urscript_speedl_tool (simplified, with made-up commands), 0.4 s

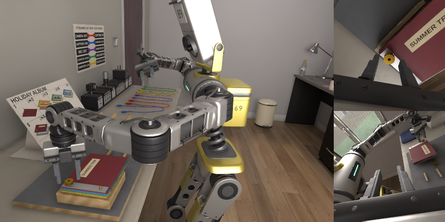R -82 209 1038, 8 25 -96, -93 36 2, 35. L -284 441 589, 0 100 0, 91 0 40, 44. Base. Camera 545, 1 34 94, 100 -4 0

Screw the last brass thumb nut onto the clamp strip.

right: speedl(in_tool([0.000, 0.000, 0.000, 0.00, 0.00, 0.00]), a=5)
right: rq_move(175)
left: speedl(in_tool([0.001, 0.000, -0.010, 0.00, 0.00, -0.08]), a=5)
left: rq_move(153)
set_base([0.000, 0.000, 0.000])
